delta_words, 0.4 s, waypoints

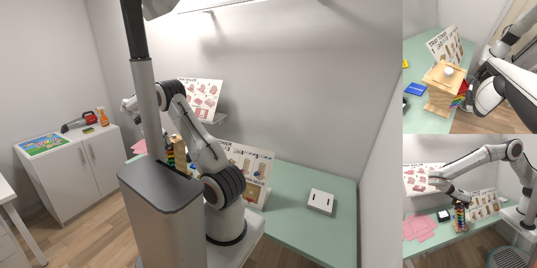R -230 517 932, 17 97 16, 75 -2 -66, 4, tips 25 48 154, 25 83 157, 9 64 89, -14 61 80, -31 59 72. Base. Camera 1561, -2 42 91, 100 5 0

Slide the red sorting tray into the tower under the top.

R away 1 tipaway 0 open 8t500494500i499506500m500499504r500498503l501499503 B500500500
